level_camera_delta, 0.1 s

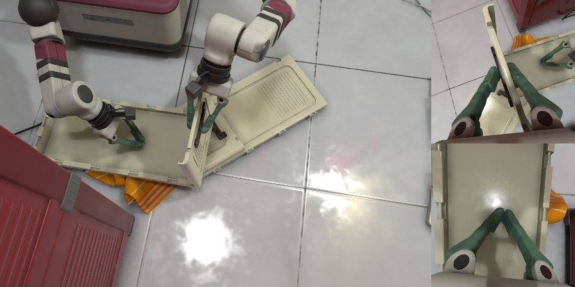R -212 941 337, 52 83 -20, -36 0 -93, 0. L -39 766 315, -26 78 -57, -95 -10 30, 14. Camera 1003, 0 94 33, 100 0 0

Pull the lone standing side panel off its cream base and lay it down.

R500505500 L500500500500500501486
